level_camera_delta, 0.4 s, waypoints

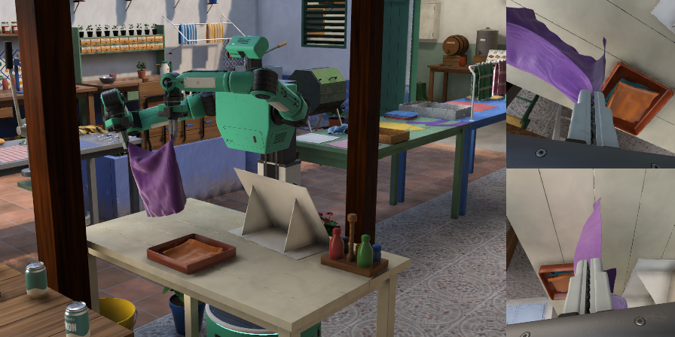R -531 548 2663, 30 92 -24, 59 2 80, 2. L -316 478 2526, 0 100 -4, 91 -2 -42, 2. Base. Camera 887, 0 24 97, 100 1 0

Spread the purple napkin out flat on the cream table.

R489471504511490515499 L510512508503531499498
